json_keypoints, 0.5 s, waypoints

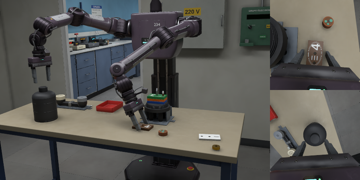R 584 -457 214, 1 0 -100, 94 -34 0, 65. L 559 88 16, 4 43 -90, 100 -8 0, 74. Base. Camera 1794 584 501, -90 -38 -23, -38 92 -3
{"right": {"points": [583.7, -457.3, 334.5, 544.2, -442.5, 214.3, 624.5, -471.5, 214.7]}, "left": {"points": [554.5, 36.7, 124.0, 606.1, 84.3, 15.8, 512.0, 92.3, 15.7]}, "base": [0.0, 0.0, 0.000]}

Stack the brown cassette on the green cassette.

{"right": {"points": [583.8, -457.3, 334.3, 544.2, -442.5, 214.1, 624.6, -471.5, 214.5]}, "left": {"points": [554.3, 36.2, 123.9, 580.5, 86.0, 15.7, 537.0, 89.7, 15.7]}, "base": [0.0, -0.1, 0.000]}
